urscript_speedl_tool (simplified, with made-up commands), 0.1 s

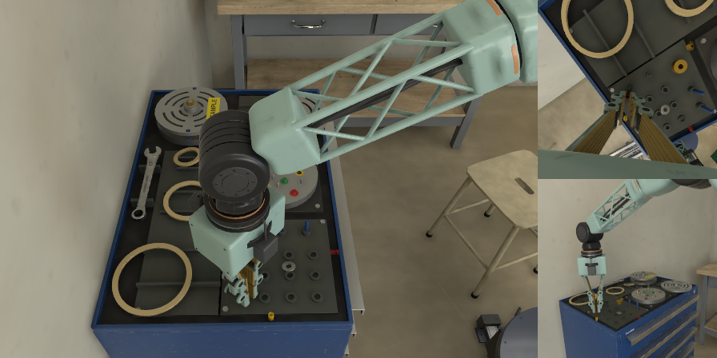R -42 731 391, 0 100 0, 64 0 77, 8. Camera 763, 0 74 67, 100 0 0

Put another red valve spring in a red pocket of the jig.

speedl(in_tool([0.007, 0.008, -0.060, 0.00, 0.00, 0.00]), a=5)
rq_move(255)
